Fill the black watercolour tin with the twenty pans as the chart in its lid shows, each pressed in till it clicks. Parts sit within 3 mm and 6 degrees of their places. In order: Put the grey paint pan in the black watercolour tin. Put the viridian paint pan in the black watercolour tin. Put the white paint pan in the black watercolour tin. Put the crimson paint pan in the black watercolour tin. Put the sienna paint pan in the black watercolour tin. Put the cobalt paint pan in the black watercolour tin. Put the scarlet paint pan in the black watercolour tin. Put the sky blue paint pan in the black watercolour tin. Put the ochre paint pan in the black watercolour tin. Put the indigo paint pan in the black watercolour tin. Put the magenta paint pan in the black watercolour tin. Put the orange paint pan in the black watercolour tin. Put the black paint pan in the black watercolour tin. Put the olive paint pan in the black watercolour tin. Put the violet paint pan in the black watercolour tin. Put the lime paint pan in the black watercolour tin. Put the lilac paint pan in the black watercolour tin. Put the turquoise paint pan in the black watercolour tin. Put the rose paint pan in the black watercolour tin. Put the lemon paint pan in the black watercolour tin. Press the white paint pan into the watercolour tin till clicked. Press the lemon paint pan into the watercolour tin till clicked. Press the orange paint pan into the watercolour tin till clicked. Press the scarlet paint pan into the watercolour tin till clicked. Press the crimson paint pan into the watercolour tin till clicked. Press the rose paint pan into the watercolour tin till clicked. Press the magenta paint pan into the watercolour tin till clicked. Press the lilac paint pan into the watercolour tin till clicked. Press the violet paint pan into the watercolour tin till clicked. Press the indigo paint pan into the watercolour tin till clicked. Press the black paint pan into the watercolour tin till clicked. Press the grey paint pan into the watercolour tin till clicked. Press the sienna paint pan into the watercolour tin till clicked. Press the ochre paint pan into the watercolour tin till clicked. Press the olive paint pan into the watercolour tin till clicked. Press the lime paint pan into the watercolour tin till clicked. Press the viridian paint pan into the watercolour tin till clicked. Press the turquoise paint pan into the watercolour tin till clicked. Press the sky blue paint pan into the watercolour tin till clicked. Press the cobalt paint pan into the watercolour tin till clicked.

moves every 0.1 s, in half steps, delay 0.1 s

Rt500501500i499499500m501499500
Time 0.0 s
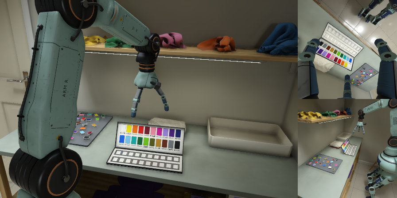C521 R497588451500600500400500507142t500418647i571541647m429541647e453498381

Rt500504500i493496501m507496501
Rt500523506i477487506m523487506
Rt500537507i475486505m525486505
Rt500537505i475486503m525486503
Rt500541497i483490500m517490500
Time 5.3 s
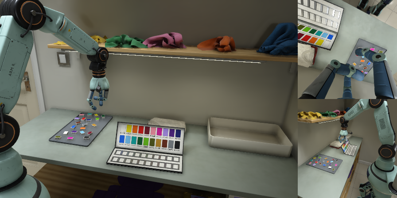C521 R440610499500600499407501537045t500528602i527516646m473516646e400504436

R457578561503518499500
R455576564503518499500
R451568571502518501500
R447560578500516500500
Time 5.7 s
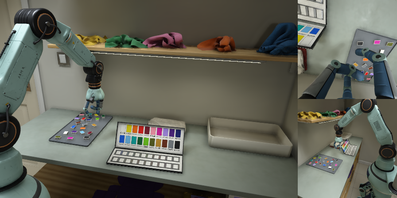C521 R431628513501600500413501549045t500528602i527516646m473516646e402513450

R445548582500516500500
R443536585502518501500
R441524588502518501500
R442520587502516501500
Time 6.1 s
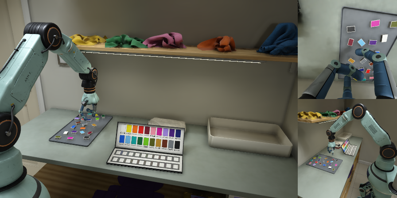C521 R419639531500600499420501560045t500528602i527516646m473516646e399525464

R447532578503516499500
R457546565503516499500
R475546539
R489538515
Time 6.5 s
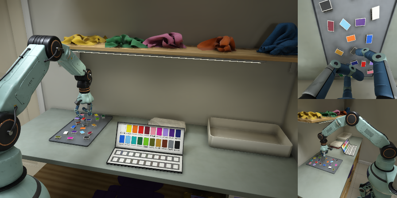C521 R407646548500600500428501570045t500528602i527516646m473516646e395538475

R499520502502500501500
R501508498
hold
hold
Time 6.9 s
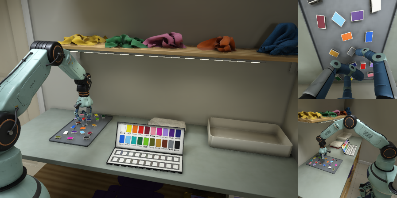C521 R406651550500600500429500571045t500528602i527516646m473516646e394542478

R497522498
R495544497
R495544497
R498530499
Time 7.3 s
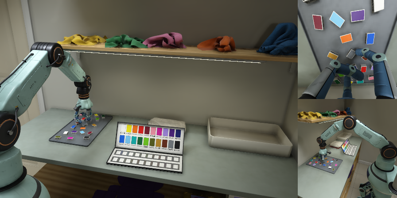C521 R406656549500600500429500570045t500528602i527516646m473516646e394544479

R501514498
hold
R500500500
hold
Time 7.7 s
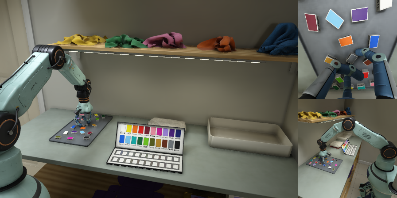C521 R405660549500600500429500570045t500528602i527516646m473516646e394546480

Ri493496500m508496500
hold
hold
Rm503498500
Ri495497500m504497500
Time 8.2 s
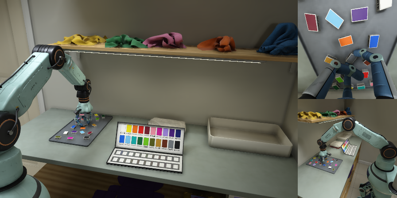C521 R405660549500600500429500570037t500528602i522513647m479513647e394546480

Ri493496500m505497500
Ri491496499m506496499
Ri490497498m508497498
Ri489499497m509499497
